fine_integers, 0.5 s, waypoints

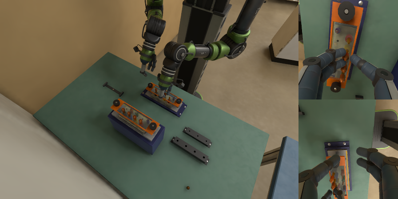R 357 -83 128, 0 0 -100, -100 -2 0, 30, tips 0 -24 146, 12 23 146, -12 23 147. L 416 61 97, -2 1 -100, 100 6 -2, 7, tips 0 12 146, 12 -13 147, -12 -11 147. Base. Camera 825 255 763, -43 -31 -85, -56 83 -2
35740,-8322,12762,-22446,21974,43,2998,0,-2386,14556,1152,2342,14620,-1151,2302,14679,41643,6066,9728,-21354,-22753,179,692,0,1209,14573,1151,-1285,14680,-1152,-1100,14671,0,0,0

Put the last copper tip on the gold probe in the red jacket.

35766,-8342,12754,-22444,21971,38,3018,0,-2394,14552,1151,2389,14618,-1152,2370,14677,42548,7247,12291,-21145,-22931,194,2145,0,1948,14567,1152,-1864,14681,-1152,-1884,14670,-4,3,3
